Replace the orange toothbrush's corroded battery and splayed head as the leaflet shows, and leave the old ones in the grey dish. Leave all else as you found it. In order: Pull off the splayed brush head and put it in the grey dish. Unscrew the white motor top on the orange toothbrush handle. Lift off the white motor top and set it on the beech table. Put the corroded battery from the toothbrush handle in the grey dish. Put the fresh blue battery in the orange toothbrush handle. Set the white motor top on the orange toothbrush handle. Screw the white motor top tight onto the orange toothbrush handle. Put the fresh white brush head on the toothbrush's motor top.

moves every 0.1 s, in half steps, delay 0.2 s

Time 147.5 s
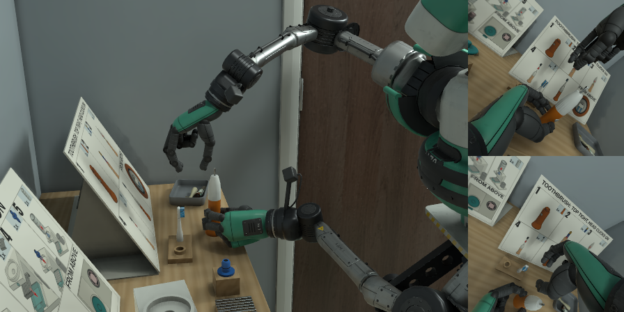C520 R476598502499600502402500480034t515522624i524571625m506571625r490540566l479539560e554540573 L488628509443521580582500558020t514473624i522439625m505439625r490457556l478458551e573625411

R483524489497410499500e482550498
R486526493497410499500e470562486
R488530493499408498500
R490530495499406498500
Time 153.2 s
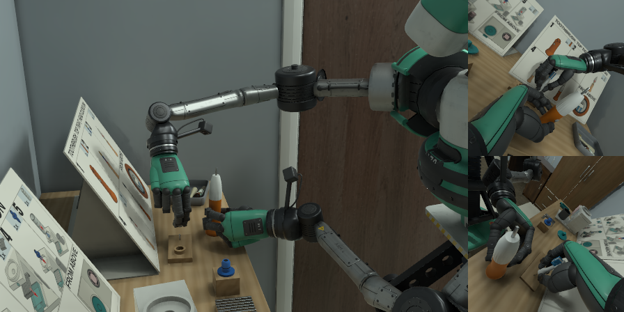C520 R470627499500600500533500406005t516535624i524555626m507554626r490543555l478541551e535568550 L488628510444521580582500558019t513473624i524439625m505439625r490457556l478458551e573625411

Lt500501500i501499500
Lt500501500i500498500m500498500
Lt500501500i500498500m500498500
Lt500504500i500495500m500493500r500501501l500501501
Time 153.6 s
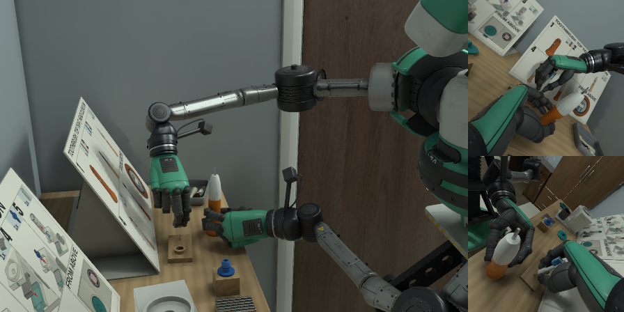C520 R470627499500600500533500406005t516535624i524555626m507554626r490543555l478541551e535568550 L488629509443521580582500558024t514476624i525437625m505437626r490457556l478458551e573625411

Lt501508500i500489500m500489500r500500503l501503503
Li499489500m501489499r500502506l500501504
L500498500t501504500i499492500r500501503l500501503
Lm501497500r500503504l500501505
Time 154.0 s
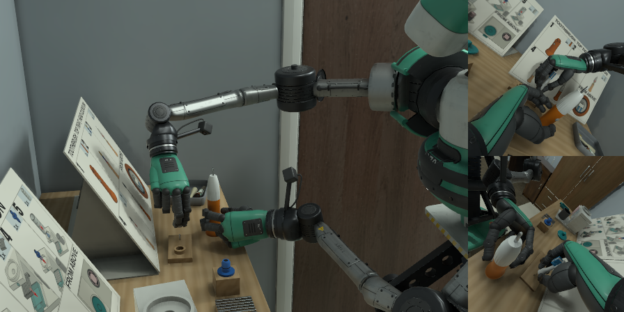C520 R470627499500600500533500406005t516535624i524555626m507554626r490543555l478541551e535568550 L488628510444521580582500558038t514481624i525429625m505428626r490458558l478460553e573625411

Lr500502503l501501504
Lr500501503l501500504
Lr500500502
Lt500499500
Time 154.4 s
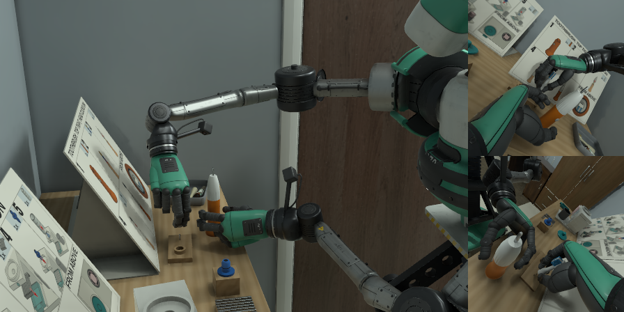C520 R470627499500600500533500406005t516535624i524555626m507554626r490543555l478541551e535568550 L488628510444521580582500558046t515484624i524424625m506423626r490461564l479461558e573625411

Lr500499501
Lr500499501
hold
L498496504
L495494508
hold
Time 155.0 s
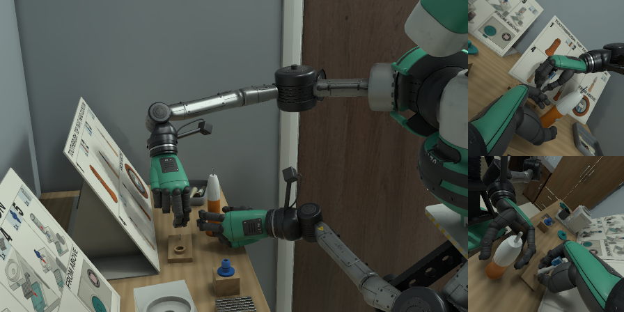C520 R470627499500600500533500406005t516535624i524555626m507554626r490543555l478541551e535568550 L488628510444521580582500558045t515483624i524423625m506423626r490460566l479461559e573625411

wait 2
Lt500497500i500502500m500503500
Lt500495500i500505500m500505500
L499502498m500505500
Lt500496500i500505500m500506500
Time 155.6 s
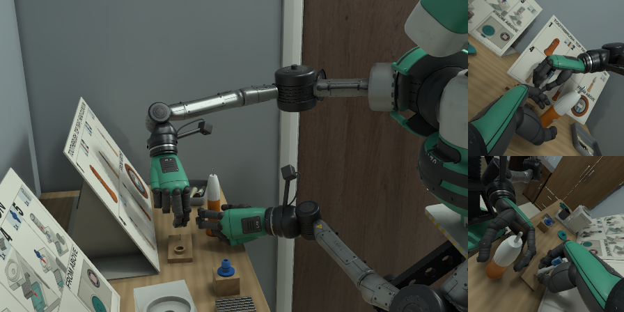C520 R470627499500600500533500406005t516535624i524555626m507554626r490543555l478541551e535568550 L488628511444521580582500558040t515481624i524426625m506426626r490460566l479461559e573625412

Lt500496500i500504500m500506500
Lt500496500i500504500m500506500
Rt500511496m499495497 Lt500496500i500504500m500506500
Lt500496500i500504500m500506500
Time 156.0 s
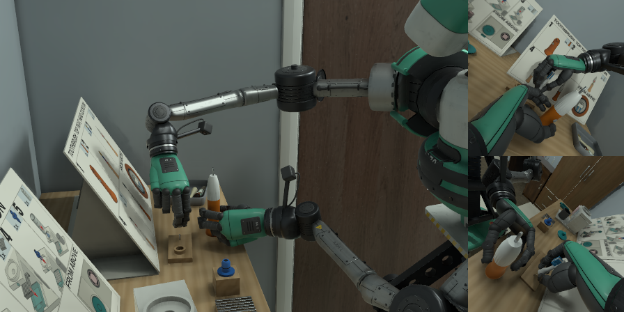C520 R470627499500600500533500406005t516535624i524555626m507554626r490543555l478541551e535568550 L487628510444521580582500558029t515476624i524431625m506433626r490460566l479461559e573625412

Lt500501500i500504500m500501500
Lt500501500i500505500m500500499
Li500505500
L501502502t501491498i499502499m500505498
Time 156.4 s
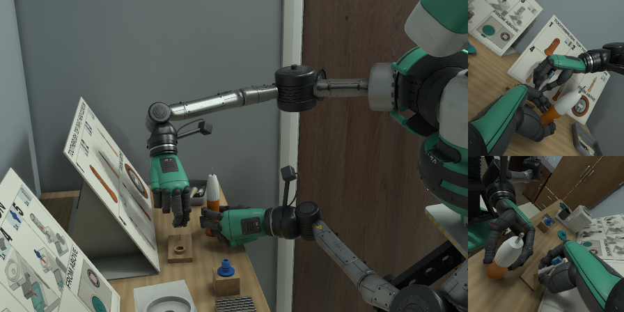C520 R470627499500600500533500406005t515535624i524555626m506554625r490543555l478541551e535568550 L487628510444521580582500558026t515476625i524436625m506435626r490460566l479461559e573625412

L501504502t502475493i498509497m500512496r500500498l500500498
Lt504462484i497516493m499518492r500500497
Lt504459482i497520492m499520491l501500497
Lm499520490r500500497
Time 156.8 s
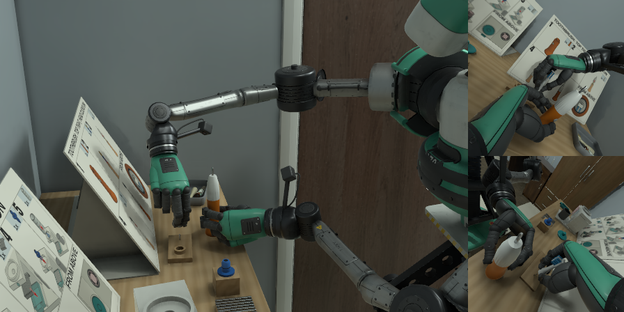C520 R470627499500600500533500406004t515535624i524555626m506554625r490543555l478541551e535568550 L487628510444521580582500558022t515474624i523437625m507437625r490460565l479461558e573625412

Lr500500497l501499498
R500494500500498500500 Lr500500497l500500498
R501462502500488500500 L500502500r500500497l500500498
R504428502499476498500 L500504500
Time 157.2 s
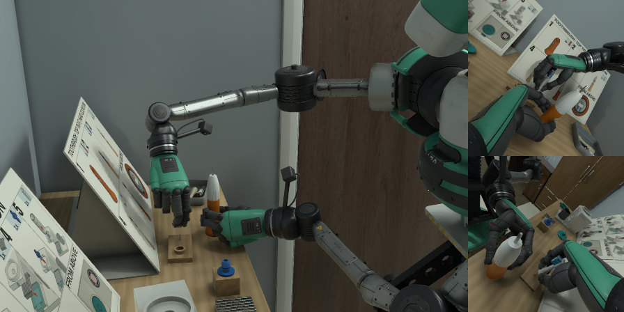C520 R470627499500600500533500406004t515535624i524555626m506554625r490543555l478541551e535568550 L487628510444521580582500558020t516473624i523438625m510438624r490460561l479460556e573625412

R510402508499466498500e491456475 Lr500499497l500499498
R519394514499462498500e494450480
R530392524499462498500e501452497
R543402534499462498500e510458520 Lm495520490r499499499l500499498
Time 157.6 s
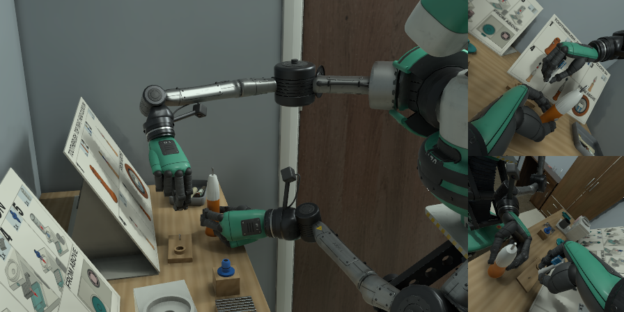C520 R471612500500600499550499413004t515535624i524555626m506554625r490543555l478541551e533560547 L487629510444521580582500558020t517473624i523438625m510438624r491459558l479460553e573625412

R559426547499462498500
R567454552499464498500
R552494540498474497500 Lr500499499
R529522522498484497500
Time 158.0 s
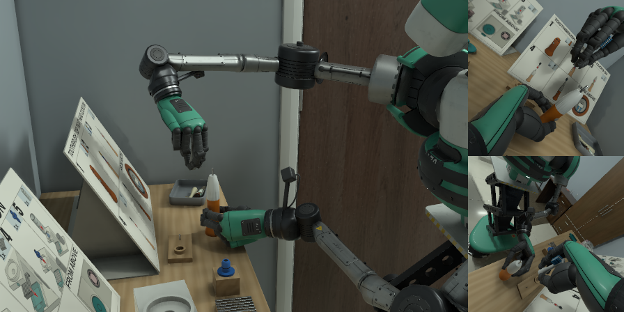C520 R481594507501600498571498429004t515535624i524555626m506554625r490543555l478541551e537554555 L487629510444521580582500558020t517473624i523438625m511438624r490458557l478459551e573625412

R510526508
hold
Lt502460481i498518493m494521490r500499500
hold
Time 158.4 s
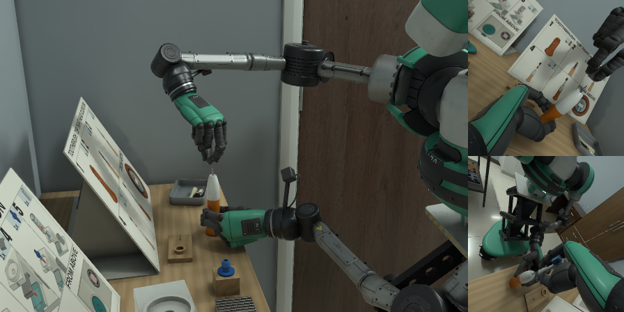C520 R486597512502600497578496437004t515535624i524555626m506554625r490543555l478541551e539556558 L487629510444521580582500558020t517473624i523438625m511438624r490458556l478459551e573625412

R501500502502502499500
R503508505501516497500 Lm500520491
R505514508500528493500
R504514507498524494500 L500504500
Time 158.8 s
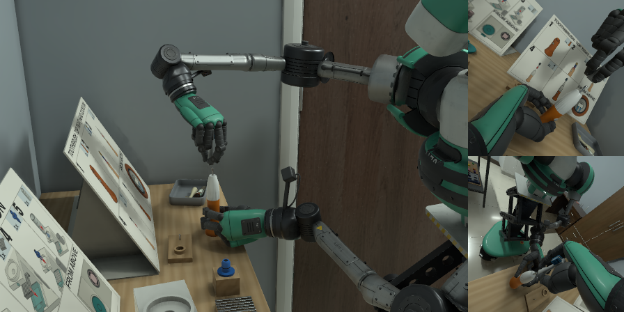C520 R487597512503600498577496436004t515535624i524555626m506554625r490543555l478541551e539556559 L487628510444521580582500558020t516473624i524438625m505438625r490457556l478459551e573625412

R501510502 Li497517493m495521489
R500508500
R500508500t502510497i498493497m500496498
R500506500
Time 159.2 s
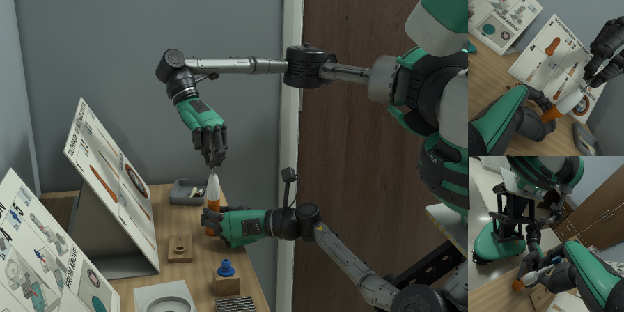C520 R488599513505600497567494426004t515535624i524555626m506554625r490543555l478541551e541558562 L488629511444521580582500558020t518473624i525438625m511438625r490457556l478459551e573625412

hold
hold
R500510500t502512496i498492497e500496500
R500518500t502515495i498490497m500494498
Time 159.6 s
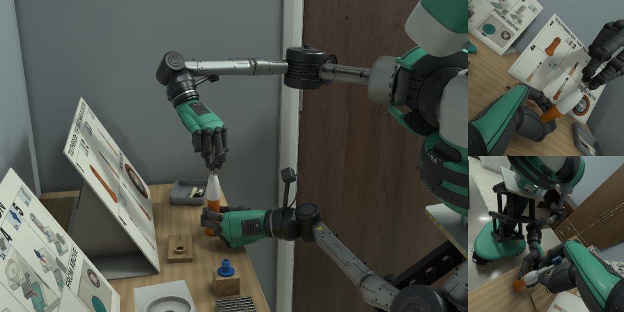C520 R488600513505600497567494426004t515535624i524555625m506554625r490543555l478541551e541558562 L487629510444521580582500558020t518473624i526438625m511438625r490457556l478459551e573625412

R500520500i498490496
R500520500t502515495m500494497
R500522500
R498524501
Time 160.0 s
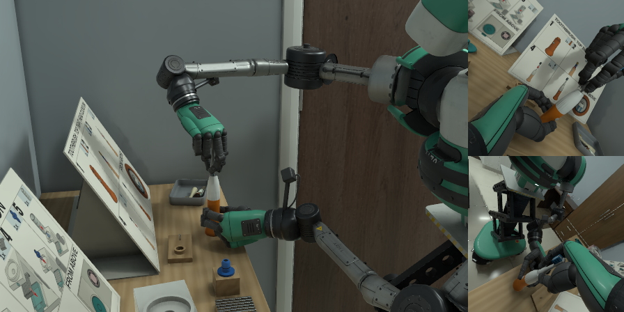C520 R488603513505600496567494426004t515536624i524555625m506553625r490543555l478541551e541558562 L487629510444521580582500558020t518473624i526438625m511438625r490457556l478459551e573625412

R498520501
hold
hold
R499506503
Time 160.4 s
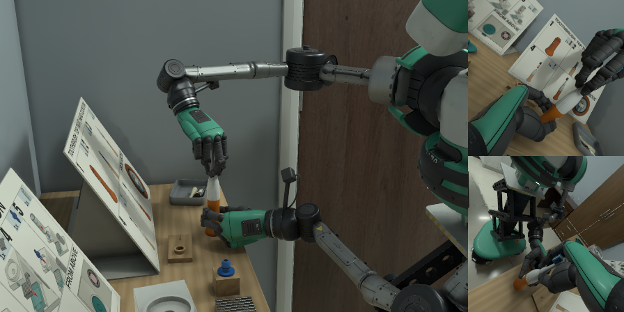C520 R488604512505600496567494426004t515535624i524555625m506553624r490543555l478541551e541559562 L488629510444521580582500558020t518473624i526438625m511438625r490457556l478459551e573625412

R499500503 Li496516494m494522489
hold
R500500500
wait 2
Rt501508497i499495498m500498499
Rt500499500i500499500m500499500
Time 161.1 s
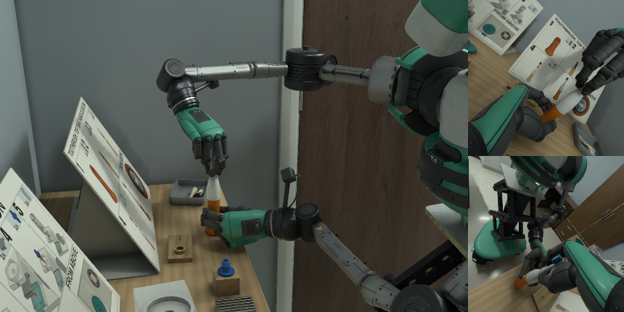C520 R488604513505600497567494426005t515535624i525556625m506553625r490543555l478541551e541559563 L487629510444521580582500558020t518473624i525438625m511438624r490457556l478459551e573625412

Ri500501500m500501500
Rt500499500i500502500m500502500
Rt500499500i500503500m500503500
Rt500498500i500503500m500503500
Rt500491500i500510500m500513500r500498504l500500502
Rt500486500i499514500m500518500l500499503
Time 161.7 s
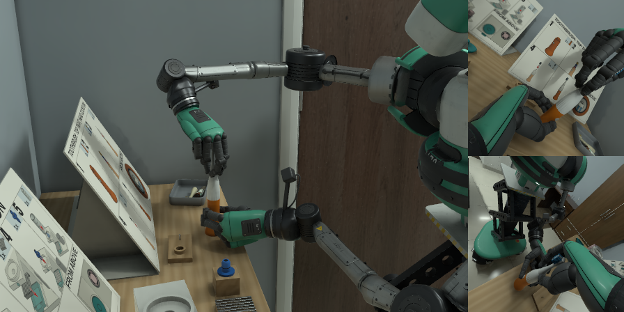C520 R487604513505600497567494426010t515533624i525559625m506556625r490543555l478541551e541559563 L487629510444521580582500558020t518473624i525438625m511438625r490457556l478459551e573625412

Rt500489500i499512500r500498507l501498506
Rt500495500m500507501
Rr500500502l500500503 Li497515494m494523488
Rr500500502l500500502
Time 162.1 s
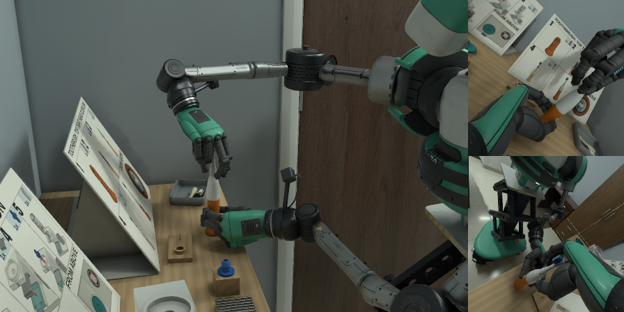C520 R488604513505600497567494426038t515520624i524573625m506573625r490541562l479540556e541559563 L487629510444521580582500558020t518473624i525438625m511438625r490457556l478459551e573625412

R500478500501500502500r500500502
R500442500502500503500 Lm496522489
R500406500502500503500r500500502l500500501e501456494
R504388499502500503500
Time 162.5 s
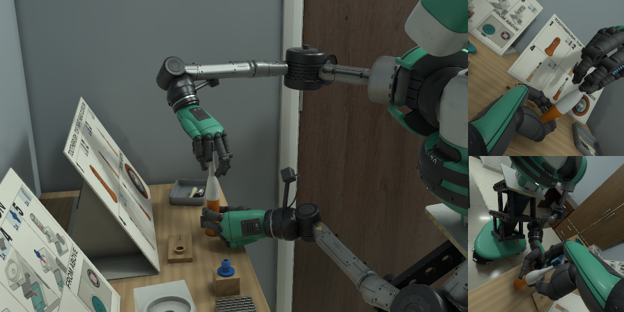C520 R487599513504600497567495426038t515520624i524573625m506573626r490541565l479539558e541557563 L487629510444521580582500558020t518473624i526438625m509438625r490457556l478459551e573625412

R524390504504500502500 Li496514495m494523488
R554410510504500502500
R572434515502500503500
R566456514e539486549 Lt502461482i497517494m500519491
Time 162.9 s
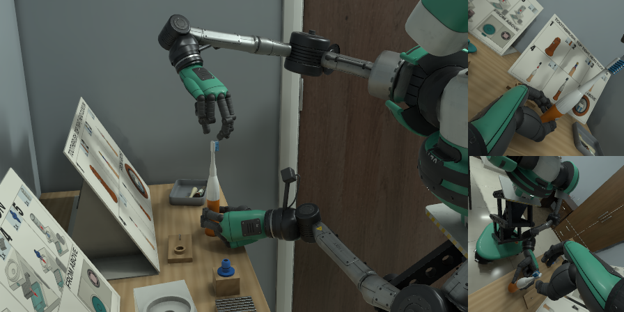C520 R492578513502600499568498426038t515520624i524573625m506573626r490541566l478540559e544549565 L487629510444521580582500558020t517473624i524437625m505438625r490457556l478459551e573625412

R546476508501500502500
R521492503502500499500
hold
hold
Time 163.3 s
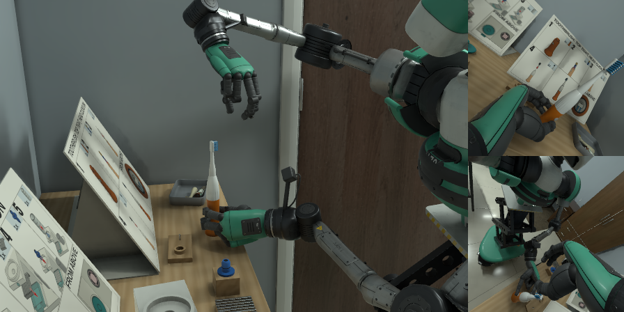C520 R502572516499600500568501426038t515520624i524573625m506573626r490541566l478540559e550547572 L487628511443521580582500558020t516473624i524437625m504437625r490457556l478459551e573625412

Lt500470489i498513496m501515494
Lt500489497i500504498m500505498
Lt500501500i500499500m499500500
Lt500501500i500499500m499499500
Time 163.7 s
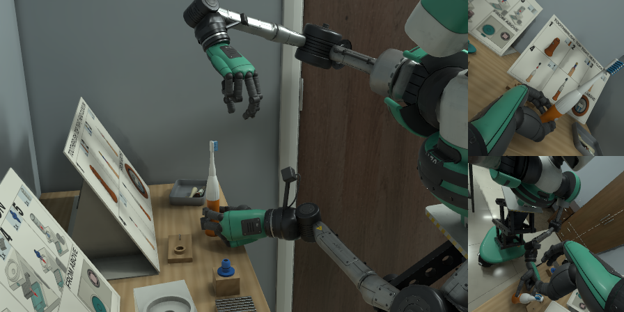C520 R502572516500600500568500426038t515520624i524573625m506573626r490541566l478540559e550547572 L487629510443521580582500558021t516473624i524437625m505437625r490457556l478459551e573625412

Lt499501500i500498500m500498500
Lt499501500i500498500m500498500
Lt499504500i500494500m500494500r500501501l500501501
Lt499509499i499490500m501489500r500500503l501503503
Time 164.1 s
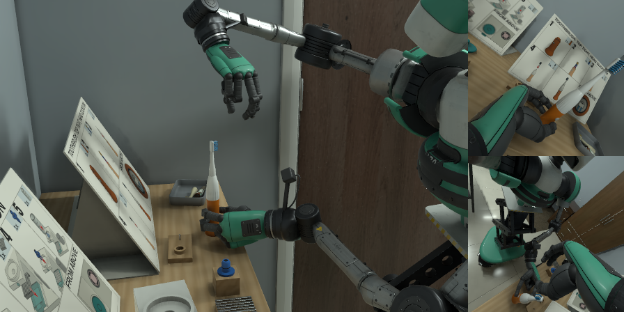C520 R502572516500600500568500426038t515520624i524573625m506573626r490541566l478540559e550547572 L487629510444521580582500558026t517476624i525434625m504435625r490457556l478459551e573625412

Lt499512500i499486500m501485500r500502506l500502505
Lt499512500i499487500m502487500r500501503
Lt499507500i500491500m501492500r500503504l500500502
Lt500503500r500502504l500499503
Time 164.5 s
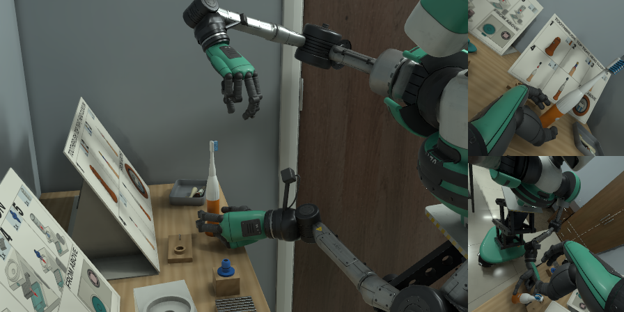C520 R502572516500600500568500426038t515520624i524573625m506573626r490541566l478540559e550547572 L487629510444521580582500558053t515488624i524420626m505419625r490459561l478461555e573625412

hold
hold
L502498499r500499501l501500501
L506496491r500499501l501501502
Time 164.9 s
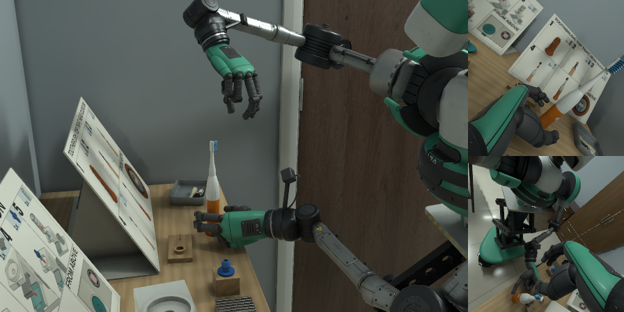C520 R502572516500600500568500426038t515520624i524573625m506573626r490541566l478540559e550547572 L487629510444521580582500558060t515491624i524416625m506416625r490461565l478460558e573625412

L512496482l500501501
L521492470l500500501
L529486457
L538478444e521502441
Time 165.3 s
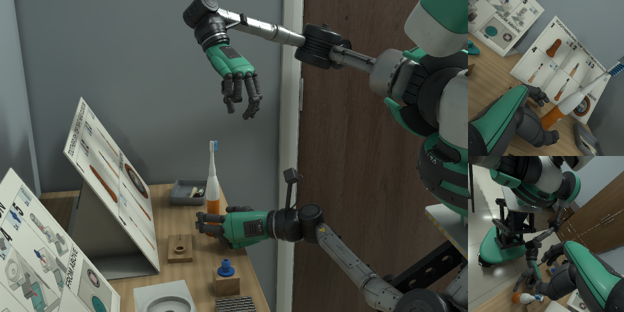C520 R502572516500600500568500426038t515520624i524573625m506573626r490541566l478540559e550547572 L490628507444521580582500558060t515491624i524416625m506416625r490460566l478461560e575626409

L540474441e522498435
L537474450e520496446
R500500500 L528478463e515498461
L514484481
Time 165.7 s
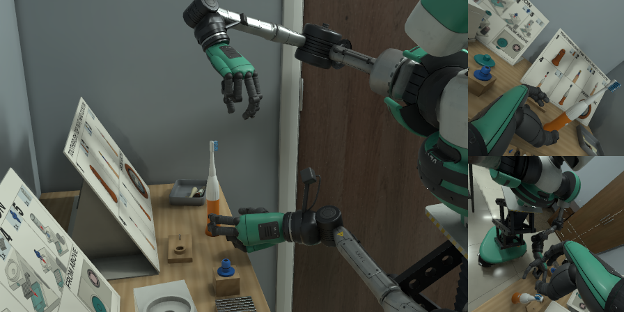C520 R502572515500600500568500426038t515520624i524573625m506573626r490541566l478540559e550547572 L498623495444521580582500558060t515491624i524416625m506416625r490460566l479461560e580626397

hold
L500498500
hold
hold
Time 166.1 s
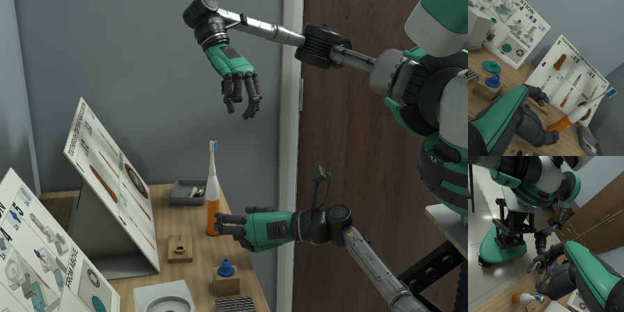C520 R502572516500600500568500426038t515520624i524573625m506573626r490541566l478540559e550547572 L499622494444521580582500558060t515491624i524416625m506416625r490460566l479461560e580626394

hold
hold
hold
hold
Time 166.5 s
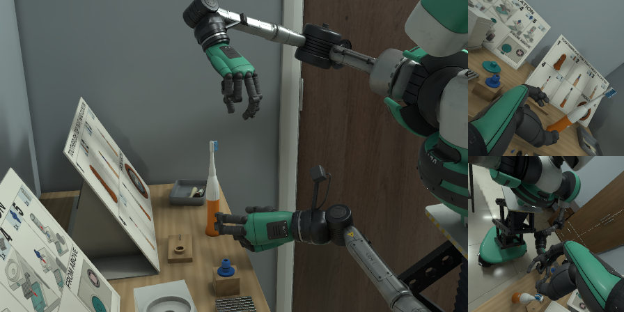C520 R502572516500600500568500426038t515520624i524573625m506573626r490541566l478540559e550547572 L499622494444521580582500558060t515491624i524416625m506416625r490460566l479461560e580626394

hold
hold
hold
hold
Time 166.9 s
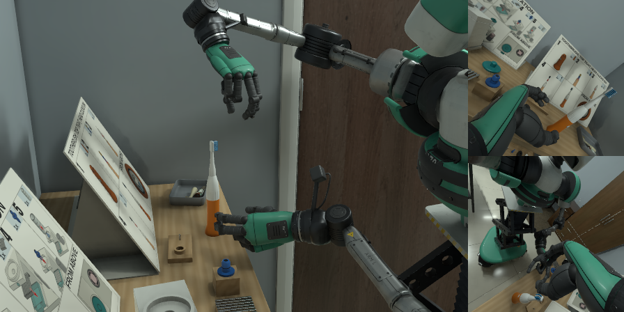C520 R502572516500600500568500426038t515520624i524573625m506573626r490541566l478540559e550547572 L499622494444521580582500558060t515491624i524416625m506416625r490460566l479461560e581626394

done
